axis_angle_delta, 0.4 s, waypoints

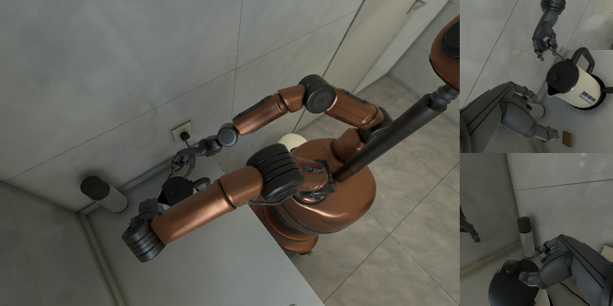R 333 498 279, -36 72 -59, 90 44 -1, 22, tips 13 15 105, 13 64 106, 6 37 62, -9 33 56. L 236 629 316, -5 8 -100, -96 28 7, 45, tips 13 0 105, 13 -79 106, 5 -37 63, -8 -34 56. Camera 8 573 1016, 34 -32 -89, -61 -79 5

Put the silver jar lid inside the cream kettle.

right position: 0.9 -1.7 4.1; rotation: -0.78 0.38 0.49 0.2; gripper: 2.3; thumb: 0.0 0.0 0.0; index: 0.0 0.0 0.0; middle: 0.0 0.0 0.0; ring: 0.0 0.0 0.0
left position: 0.0 0.0 0.0; gripper: 4.5; thumb: 0.0 0.0 0.0; index: 0.0 0.0 0.0; middle: 0.0 0.0 0.0; ring: 0.0 0.0 0.0
